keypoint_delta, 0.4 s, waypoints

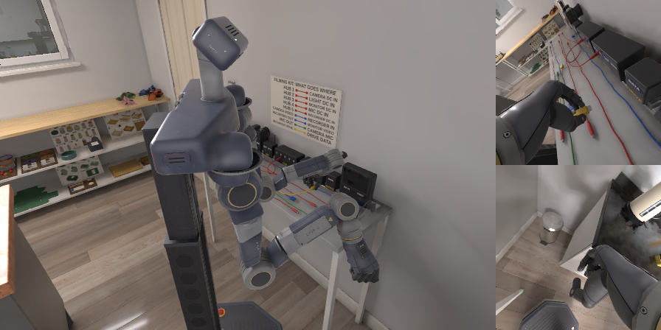R 301 723 577, -5 98 21, 50 20 -84, 6, tips 18 32 106, 18 62 108, 6 44 75, -10 40 66, -21 39 60. L 268 744 1080, 7 100 7, 60 2 -80, 11, tips 14 -34 124, 23 -60 126, 6 -61 125, -10 -42 56, -22 -42 51. Base. Camera 835, -2 49 87, 100 5 0

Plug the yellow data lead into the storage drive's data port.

R500500500503502495498500503t500500500i500500500m500500500r500501500l500500501 L539523525497499516505500495t504467485i497518493m499516492r500500501l501500500 B500500500
